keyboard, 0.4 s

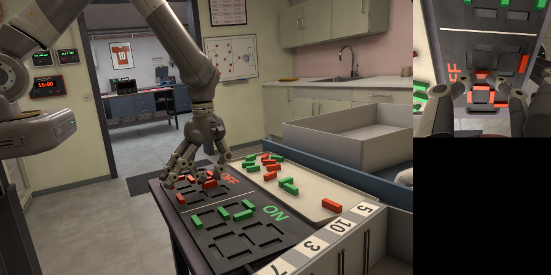R -27 285 706, -3 100 -2, -93 -4 -37, 18, tips 0 -24 175, 30 122 159, 0 17 177, -30 122 159. Camera 337, -3 24 97, 99 11 0

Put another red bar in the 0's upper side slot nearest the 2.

> f10 x14 thumb 0 6 -1 index 0 -8 7 middle 0 -7 -2 ring 0 -8 7
